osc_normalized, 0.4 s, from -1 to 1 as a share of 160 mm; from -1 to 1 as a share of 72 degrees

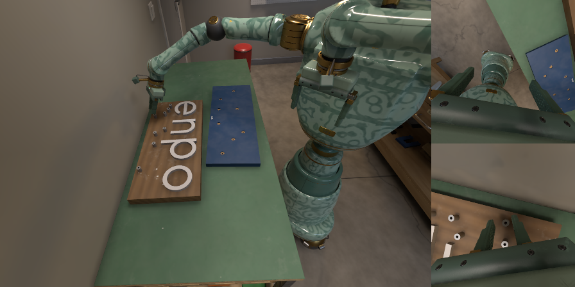R 458 -701 91, 37 -12 -92, -35 -94 -1, 34. L 348 -17 333, 0 0 -100, 0 -100 0, 110. Base. Camera 842 97 698, -48 -49 -73, -66 75 -6

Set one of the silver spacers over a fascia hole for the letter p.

[-0.021, -0.007, -0.162, 0.000, 0.000, 0.000, 0.38, 0.000, 0.000, 0.000, 0.000, 0.000, 0.000, -1.00, 0.000, 0.000, 0.000]
